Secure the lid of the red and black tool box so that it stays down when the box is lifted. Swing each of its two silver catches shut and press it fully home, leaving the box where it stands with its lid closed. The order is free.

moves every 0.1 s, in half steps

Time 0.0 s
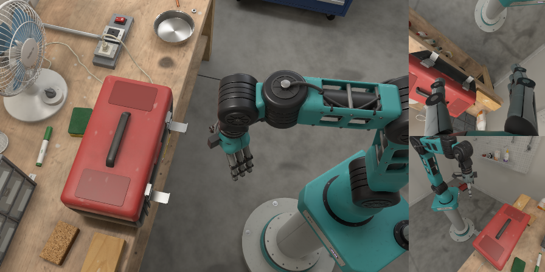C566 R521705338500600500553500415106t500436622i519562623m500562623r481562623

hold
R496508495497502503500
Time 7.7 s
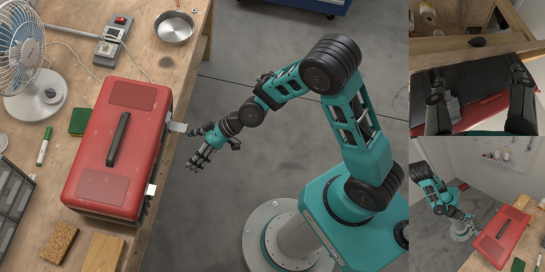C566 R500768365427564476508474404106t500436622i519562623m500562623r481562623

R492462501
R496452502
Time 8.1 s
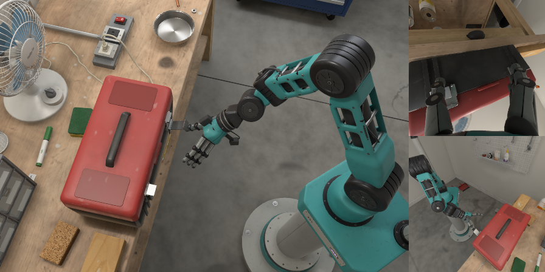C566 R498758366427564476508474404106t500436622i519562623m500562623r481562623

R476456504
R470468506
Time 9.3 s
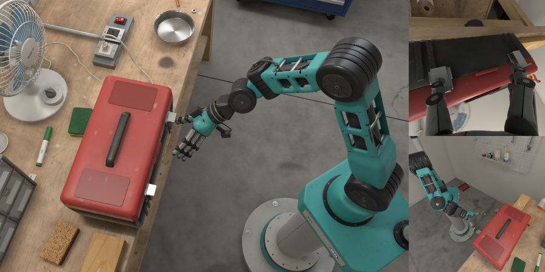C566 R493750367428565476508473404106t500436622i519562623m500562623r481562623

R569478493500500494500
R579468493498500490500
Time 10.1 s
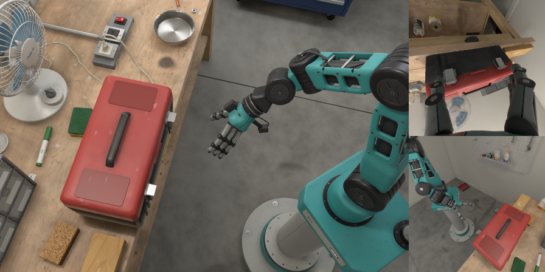C566 R516739365434571476505472404106t500436622i519562623m500562623r481562623

hold
hold
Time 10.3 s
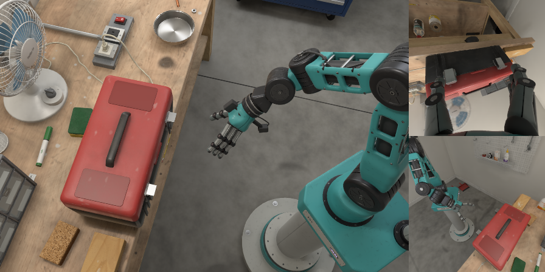C566 R516739365434571476505472404106t500436622i519562623m500562623r481562623

R500500500
hold
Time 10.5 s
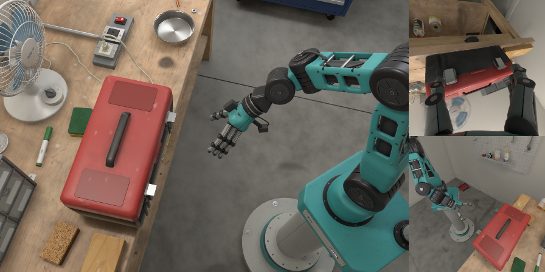C566 R516739365434571476505472404106t500436622i519562623m500562623r481562623

hold
hold
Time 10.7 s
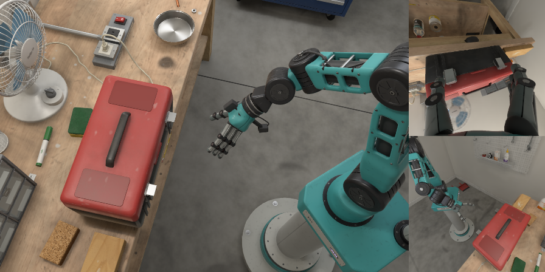C566 R516739365434571476505472404106t500436622i519562623m500562623r481562623

hold
hold
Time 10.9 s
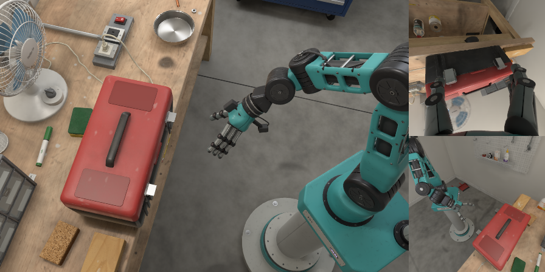C566 R516739365434571476505472404106t500436622i519562623m500562623r481562623

done
